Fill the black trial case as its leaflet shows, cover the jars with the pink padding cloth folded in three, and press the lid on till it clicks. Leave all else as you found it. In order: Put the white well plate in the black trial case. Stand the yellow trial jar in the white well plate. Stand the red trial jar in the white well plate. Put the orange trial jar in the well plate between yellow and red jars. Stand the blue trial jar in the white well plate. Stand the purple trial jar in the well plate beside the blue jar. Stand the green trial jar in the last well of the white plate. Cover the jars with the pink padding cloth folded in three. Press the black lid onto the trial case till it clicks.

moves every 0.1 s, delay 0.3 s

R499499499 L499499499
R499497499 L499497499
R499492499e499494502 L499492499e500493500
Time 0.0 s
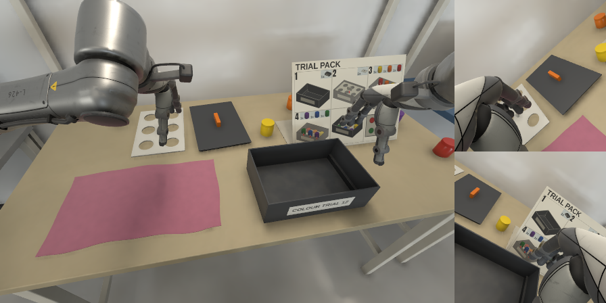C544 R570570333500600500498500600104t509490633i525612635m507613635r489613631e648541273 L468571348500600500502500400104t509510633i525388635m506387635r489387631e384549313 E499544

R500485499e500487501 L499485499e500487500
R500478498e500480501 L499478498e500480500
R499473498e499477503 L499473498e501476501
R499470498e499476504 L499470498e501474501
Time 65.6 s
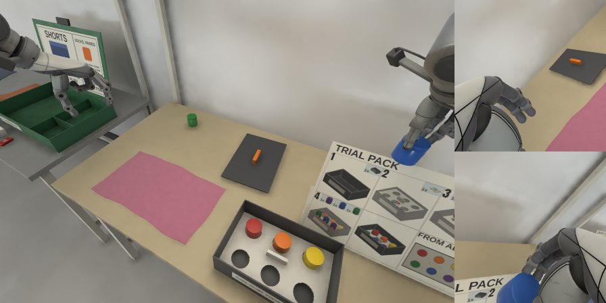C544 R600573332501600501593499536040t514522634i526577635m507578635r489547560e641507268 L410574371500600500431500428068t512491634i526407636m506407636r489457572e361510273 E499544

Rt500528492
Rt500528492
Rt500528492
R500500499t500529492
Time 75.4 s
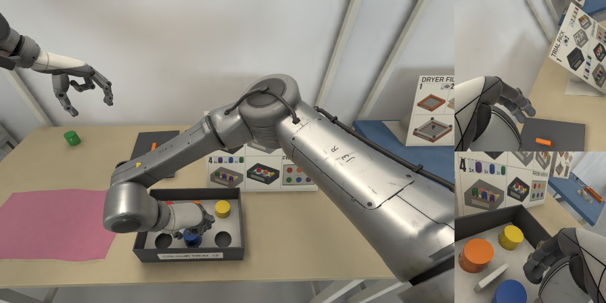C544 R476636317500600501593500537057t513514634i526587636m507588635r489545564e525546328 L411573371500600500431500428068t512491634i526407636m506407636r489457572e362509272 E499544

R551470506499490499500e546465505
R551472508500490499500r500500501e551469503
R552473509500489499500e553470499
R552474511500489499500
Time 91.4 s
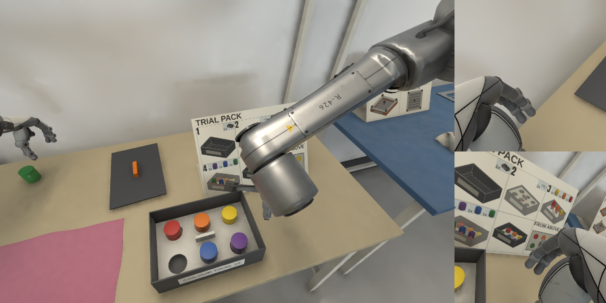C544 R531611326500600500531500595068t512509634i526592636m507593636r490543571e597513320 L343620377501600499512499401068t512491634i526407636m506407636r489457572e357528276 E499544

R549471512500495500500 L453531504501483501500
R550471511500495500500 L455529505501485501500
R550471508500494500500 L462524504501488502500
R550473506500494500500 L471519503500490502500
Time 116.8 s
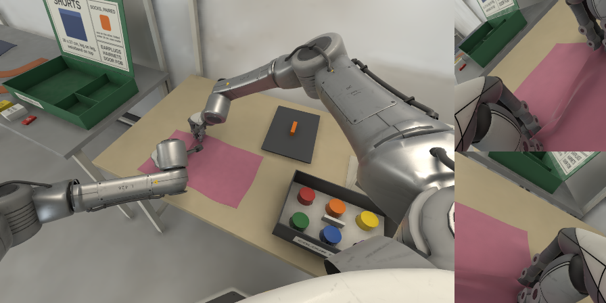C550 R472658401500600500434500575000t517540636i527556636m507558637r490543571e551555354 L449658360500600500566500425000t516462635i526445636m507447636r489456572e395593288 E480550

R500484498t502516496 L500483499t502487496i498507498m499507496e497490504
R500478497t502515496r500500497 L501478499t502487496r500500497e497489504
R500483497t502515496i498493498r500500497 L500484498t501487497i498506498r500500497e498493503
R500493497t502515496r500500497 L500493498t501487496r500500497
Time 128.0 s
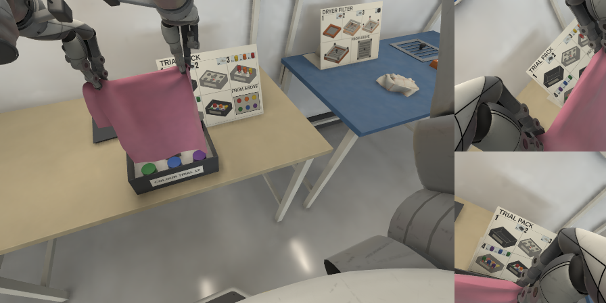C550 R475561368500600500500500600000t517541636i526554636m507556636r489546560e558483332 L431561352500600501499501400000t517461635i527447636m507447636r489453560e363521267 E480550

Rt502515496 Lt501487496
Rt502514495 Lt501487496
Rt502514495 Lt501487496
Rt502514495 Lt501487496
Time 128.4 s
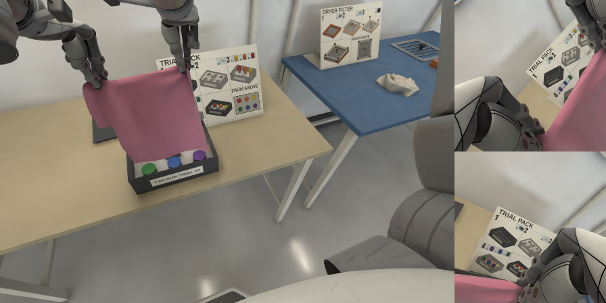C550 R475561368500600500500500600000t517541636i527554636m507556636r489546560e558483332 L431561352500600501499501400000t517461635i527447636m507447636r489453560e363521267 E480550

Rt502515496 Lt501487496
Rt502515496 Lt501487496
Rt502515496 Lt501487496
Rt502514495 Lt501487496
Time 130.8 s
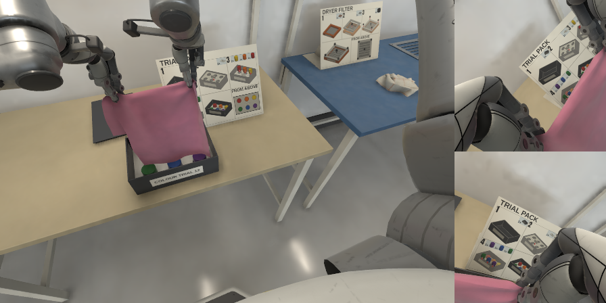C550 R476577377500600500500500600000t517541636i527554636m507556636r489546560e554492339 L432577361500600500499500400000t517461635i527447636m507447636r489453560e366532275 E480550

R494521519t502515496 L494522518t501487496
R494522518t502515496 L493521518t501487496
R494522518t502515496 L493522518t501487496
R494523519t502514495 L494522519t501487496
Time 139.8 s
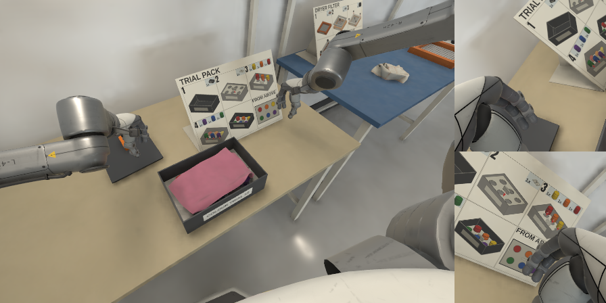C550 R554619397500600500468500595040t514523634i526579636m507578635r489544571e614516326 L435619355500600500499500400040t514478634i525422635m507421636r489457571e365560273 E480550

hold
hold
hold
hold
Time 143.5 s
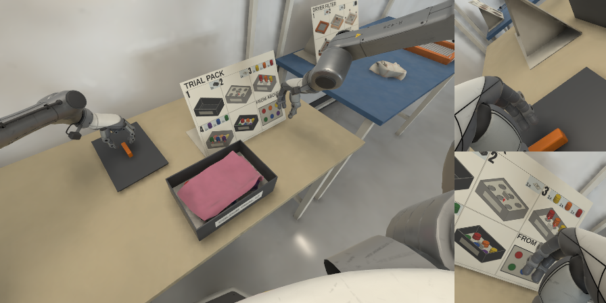C550 R553619397500600500468500595040t514523634i526579636m507578635r489544571e613516326 L402646382500600500422500437037t514476634i525423635m507422636r489457571e377566286 E480550

L501515500t501493500i500507500m500508500
L501519499t502490500i500510500m500510500
L500516499t502490500i500510500
L500512498500500500500t501496500i500505500m500506500
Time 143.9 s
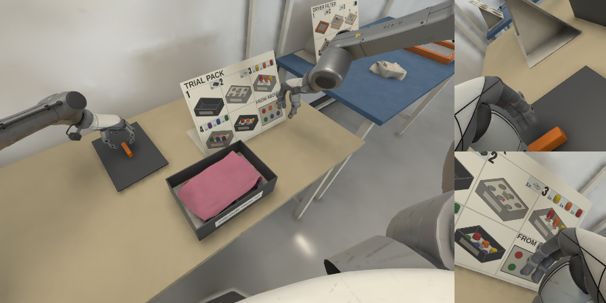C550 R553619397500600500468500595040t514523634i526579636m507578635r489544571e613516326 L403649383500600500422500437030t515472634i525426635m507426636r489457571e378568286 E480550

L500509498t501496500i500505500m500505500
L500505498t501492498i500504499m500504498
Lt502480492i499509496m499509495r500500497
Lt503474489i498512495m499512494
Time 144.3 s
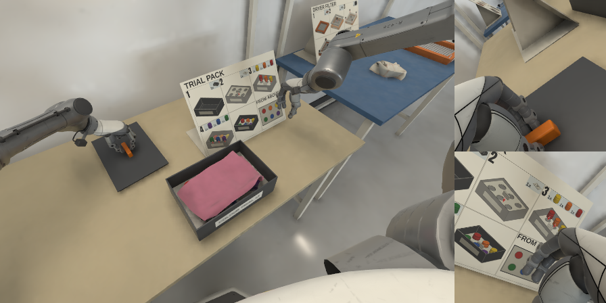C550 R553619397500600500468500595040t514523634i526579636m507578635r489544571e613516326 L403654383500600500422500438014t516465635i525435636m507435636r489457571e381572287 E480550

Lt502477491i498511496m499510495r500500497
Lt502475490i498512496m499511495r500500497
Lt502474489i497513495m499512494r500500497
Lt502474489r500500497
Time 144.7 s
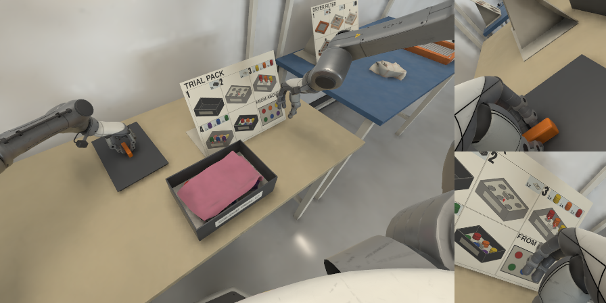C550 R553619397500600500468500595040t514523634i526579636m507578635r489544571e613516326 L403655383500600500422500437010t516462634i526436635m507436635r489457568e381573287 E480550

L500498498t502475490i498512496m500511495r500499497
L500492498t502476490r500499497e501494504
L500484498t502476490
L501475497500497500500t502477491m500510495r500499498
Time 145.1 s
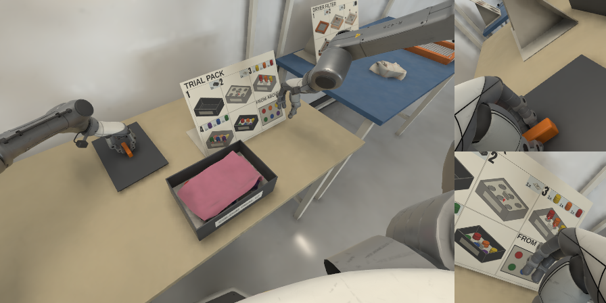C550 R553619397500600500468500595040t514523634i526579636m507578635r489544571e613516326 L403655383500600500422500438010t516462634i525436635m506436635r489457564e381573287 E480550

L503471495500494500500t501479491i498512495
L507469491500491500500t501480492i498511495r500499499
L510472488500491500500t501480493i498510496m499509496r499498499
L508481491500494500500t501478491i498510496m499510495
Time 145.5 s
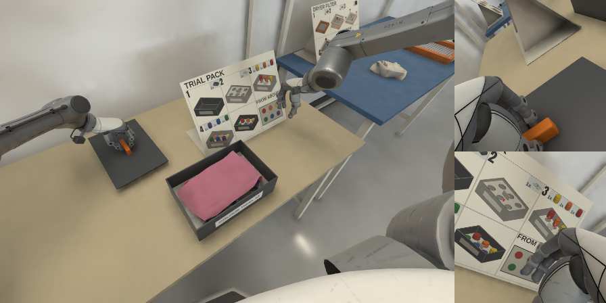C550 R553619397500600500468500595040t514523634i526579636m507578635r489544571e614516325 L403647382500600500424500435010t517462634i526436635m507435635r489455561e376566285 E480550

Lt502476490i498512496m499511495
L500498498t502474490i498514496m499512495
Lt502473489i497515495m499513494
Lt502473489
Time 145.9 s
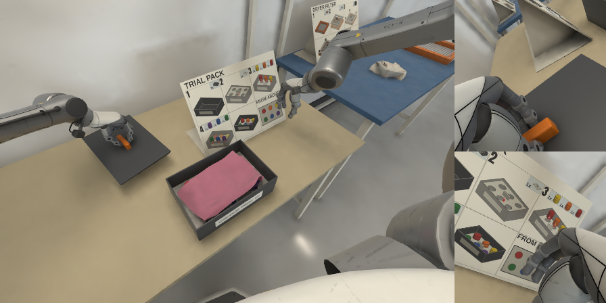C550 R553618397500600500468500595040t514523634i526579636m507578635r489544571e613516326 L406640379499600500430499428010t516462633i526436635m507436635r488453560e371559282 E480550

L501496496t502477491i497513495m499512495e502498503
L508486490501495500500t501479492i498512495m499511495e495484498
L517476483501490500500t501480493i498511496m499510496
L527472474500486500500t501480493
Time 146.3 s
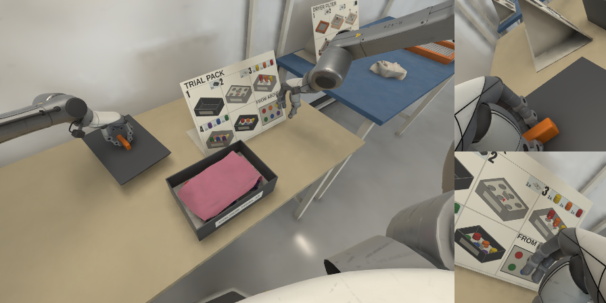C550 R553619397500600500468500595040t514523634i526579636m507578635r489544571e614516325 L406640379500600499430499428010t516462634i525436635m507436635r488453560e371558282 E480550

L535474466499483499500t501481493i499510496m499509496
L541478464499481498500t501481493
L543481466500480498500t501481493m499508496
L543483469500480499500t501480493m499509496
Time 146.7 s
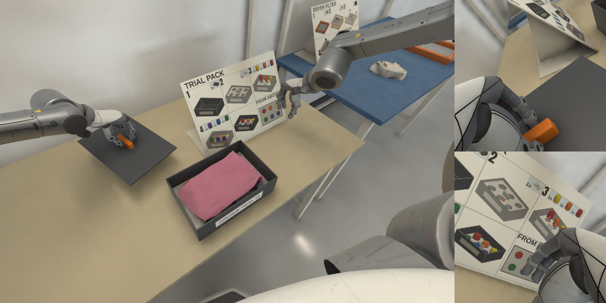C550 R553619397500600500468500595040t514523634i526579636m507578635r489544571e614516326 L416631370499600499444499417011t516463634i525436635m507436635r488453560e365546276 E480550

L542484472500480499500t501479492i498511496
L543485475501480499500t501479492m500510495
L544487476500480499500t501479492
L546488477500480499500t501479492
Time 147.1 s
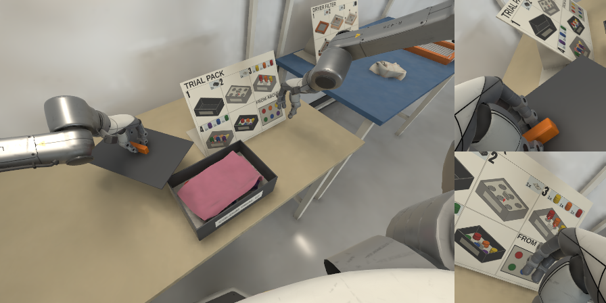C550 R553619397500600500468500595040t514523634i526579636m507578635r489544571e614516326 L433624357501600499470500405011t516463634i526436635m506436635r488453560e363552272 E480550

L546490479499480499500t501479492
L547491481499480500500t501479492
L548492483499480500500t501479492e545511541
L551494484499480500500t501479492e552511542
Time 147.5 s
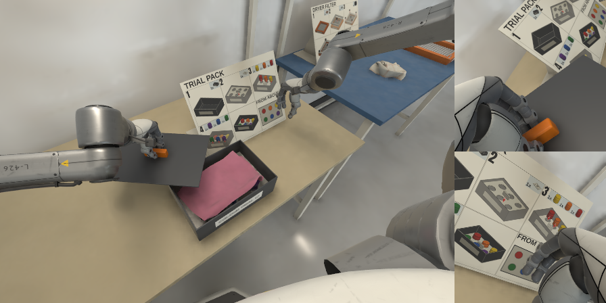C550 R553619397500600500468500595040t514523634i526579636m507578635r489544571e613516326 L451619348502600501499501400010t516463634i526436635m508436635r488453560e370560281 E480550

L553496486499480500500t501479492e559512541
L555499488499480501500t501479492e565507540
L556503489499480501500t501479492e572489540
L554509492500482501500t501479492e570476535
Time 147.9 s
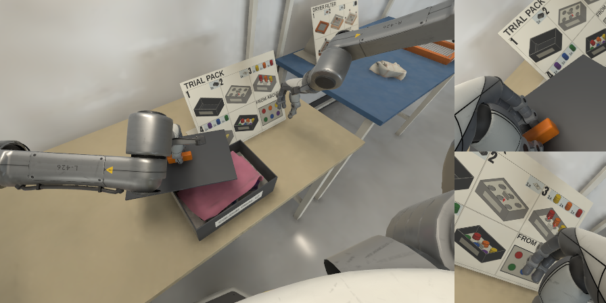C550 R553619397500600500468500595040t514523634i526579636m507578635r489544571e613516326 L472617342503600501527500404011t516463634i526436635m508436635r488453560e389565296 E480550

L548515494500484501500t501479492e566473527
L531521496500488500500t501479492e548481516
L515523497500492500500t501479492e528496507
L503516498t501479492e512503502
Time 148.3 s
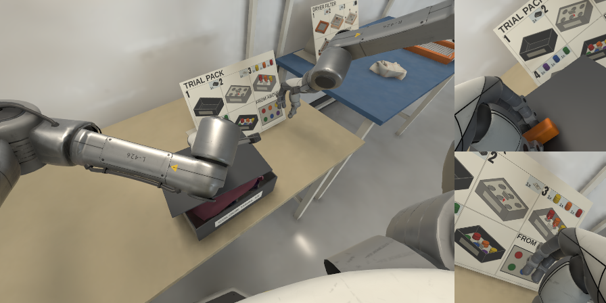C550 R553619397500600500468500595040t514523634i526579636m507578635r489544571e613516326 L493621339502600502551501414011t516463634i526436635m508436635r488453560e417558310 E480550

L499506498t501479492
Lt501479492
Lt501479492
L500499499t501479492
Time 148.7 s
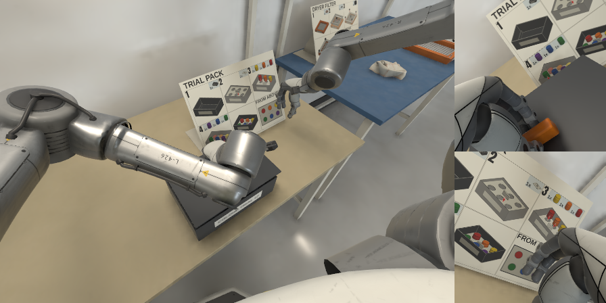C550 R553619397500600500468500595040t514523634i526579636m507578635r489544571e613516326 L497628339502600502557501418011t516463634i526436635m508436635r488453560e424558312 E480550

L499503500499499500500t501479492
L498508500498498501500t501479492
L498508500t501479492
L499506499499499500500t501479493
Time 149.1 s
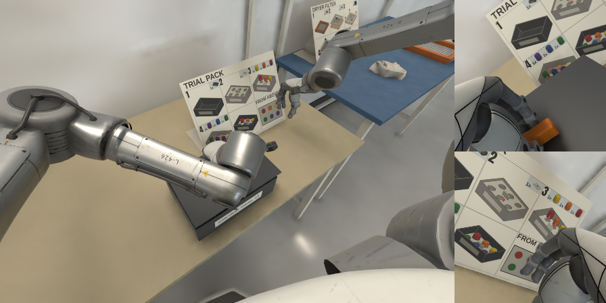C550 R553619397500600500468500595040t514523634i526579636m507578635r489544571e612516326 L497629339502600502557500418011t516463634i526436635m508436635r488453560e424558312 E480550

L498503499t501479493
L496500499t502479492
L493499499t502479492m499509496
L493500500t501480493
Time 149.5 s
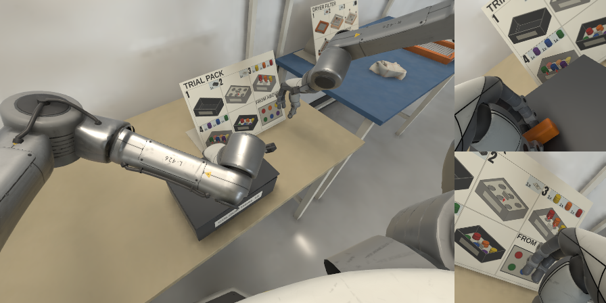C550 R553619397500600500468500595040t514523634i526579636m507578635r489544571e613516326 L497632339501600500559499419011t516463634i526436635m508436635r488453560e425560311 E480550

L496501500501500501500t501480493
L497502498501500502500t501480493
L499502498501500502500t502480493i498509497m499508497
L501502498501500502500t502481493
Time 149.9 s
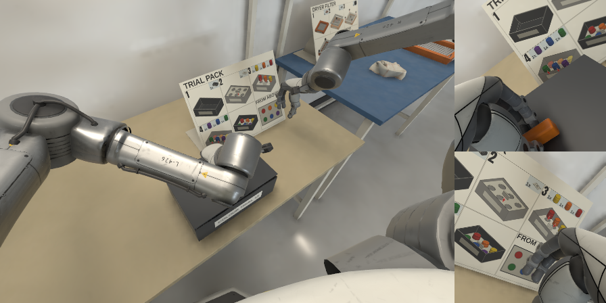C550 R553619397500600500468500595040t514523634i526579636m507578635r489544571e612516326 L495632340501600500559499419011t516463634i526437635m507436635r488453560e423561311 E480550

L501501498t501481494
L500500498t501482494i498509497
Lt501483494m499508497
Lt501483494
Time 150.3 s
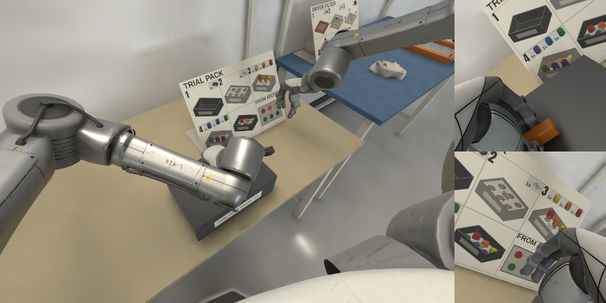C550 R553619397500600500468500595040t514523634i526579636m507578635r489544571e612516326 L496634340498600501558502419011t516463634i526436635m507436635r488453560e425561312 E480550

Lt501483495m499507497
L499502499t501483494i498509497
L500504499t501483494m500508496
L500506499t501483494
L500509499t501482494
L500510499t502479492i498511496m499509496
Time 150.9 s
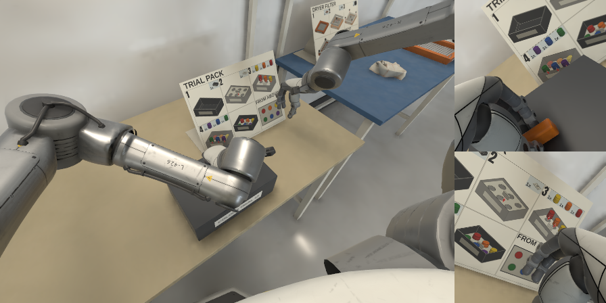C550 R553619397500600500468500595040t514523634i526579636m507578635r489544571e612516326 L496634340498600501558502419011t516463634i525436635m507436635r488453560e426562312 E480550

L499511499t502476491m499511496
L499510499t503474490i498512496m499512496
Lt503472489i498513495m499512495
L499507499t503472488
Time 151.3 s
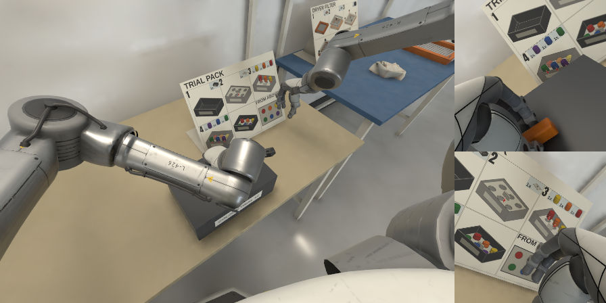C550 R553619398500600500468500595040t514523634i526579636m507578635r489544571e612516327 L496635340498600502558502419010t516463634i525437635m507436634r488453560e426562312 E480550

L499503499t503473489
L499499499t503473489
L499496499t503473489i498512495e501496501
L499495498t503474490i498512496e501495501
L499493498t503475490i499511496m500511495
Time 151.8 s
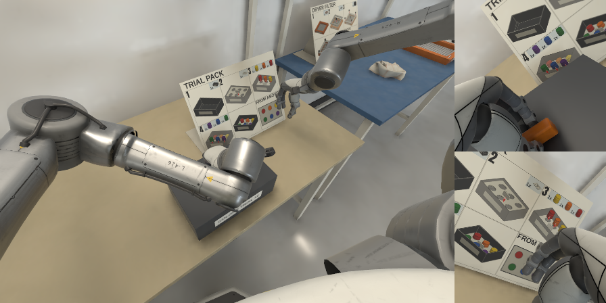C550 R553619398500600500468500595040t514523634i526579636m507578635r489544571e612516327 L496634340499600501558502419010t516463634i525437635m506437634r488453560e426562312 E480550

Lt502476491m500510495
Lt502478492i499510496m499510495
Lt502480493i498509497m499509496
Lt502481493i498508497
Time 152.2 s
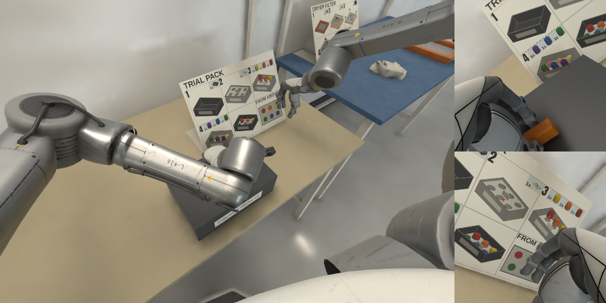C550 R553619397500600500468500595040t514523634i526579636m507578635r489544571e613516325 L496634339498600501558502419011t516463634i526437635m507436635r488453560e426561311 E480550

L500495499t502485495i499507498m500507497
L500496499t501494499i500503499m500503499
L500497499t500501500i501500500m499500500
Li500499500
L500497498t500500499m500499499
L500497498t500500499i500499499
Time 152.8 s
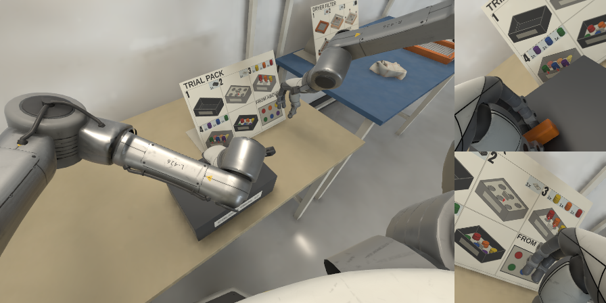C550 R553619397500600500468500595040t514523634i526579636m507578635r489544571e613516326 L496633340498600501558502419012t516464635i526436635m507435636r488453560e426561312 E480550

L499496498t500502500i500497500m500497500
L499492498t499506500i500493500m500493500r500501503
L499485498t499508500i499491500m500491500r500501505
L499478499t498510500i499490500m500490500r500501506e500477503
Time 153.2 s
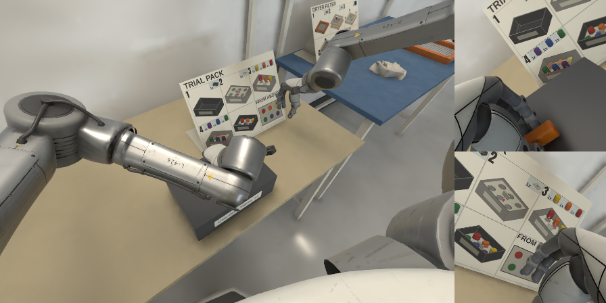C550 R553619397500600500468500595040t514523634i526579636m507578635r489544571e613516326 L496632340498600501558502419015t516466634i526434635m507434635r488453560e426560312 E480550

L499473499t498510500i500490500m500490500r501501506e502465504
L500465499499500499500t498511500i500490500m500489500r501501505e500459503
L500460499t498510500i500490500m500490500r500502504e500454501
L499461498499500499500e499459499
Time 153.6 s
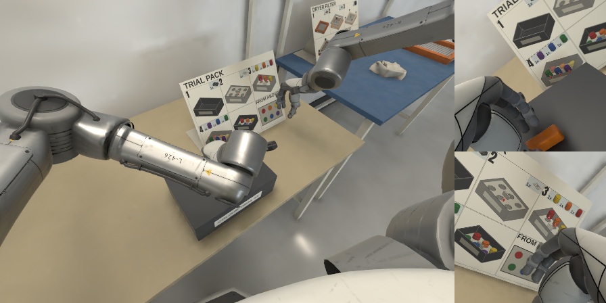C550 R553619397500600500468500595040t514523634i526579636m507578635r489544571e613516326 L496626340499600502558502419036t514475634i525423635m506423635r489455566e426552313 E480550

L499466499r500501501e498470498
L499480498
L499491499
hold
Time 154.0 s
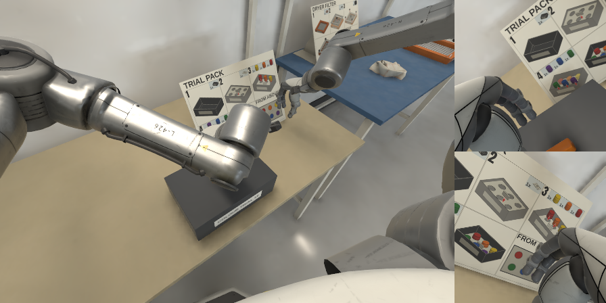C550 R553618397500600500468500595040t514523634i526579636m507578635r489544571e613516326 L496611340500600501558500419059t513486634i525412635m506411635r489457571e425536313 E480550

hold
hold
hold
hold
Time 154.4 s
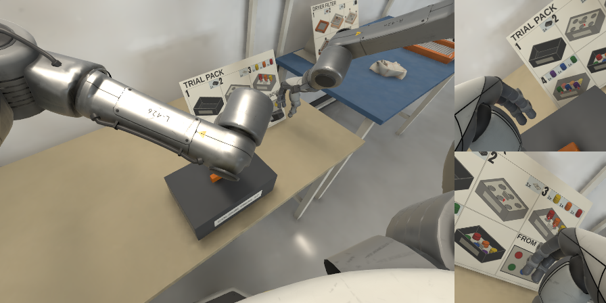C550 R553618397500600500468500595040t514523634i526579636m507578635r489544571e613516326 L496607340500600500559500419059t512487634i525411635m506411635r489457571e425534312 E480550

hold
hold
hold
hold
